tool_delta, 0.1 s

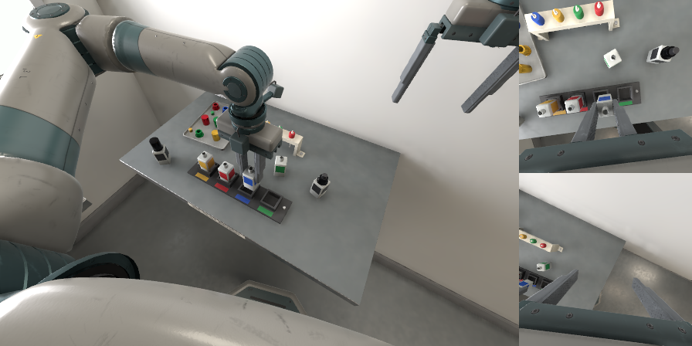R 364 267 379, 0 100 0, 97 0 -25, 128. L -21 437 310, 0 100 -1, 86 -1 -51, 33. Base. Camera 536, 0 81 58, 100 0 0

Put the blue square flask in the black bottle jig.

R500500500500500500500 L501487509500501500490 B500500500
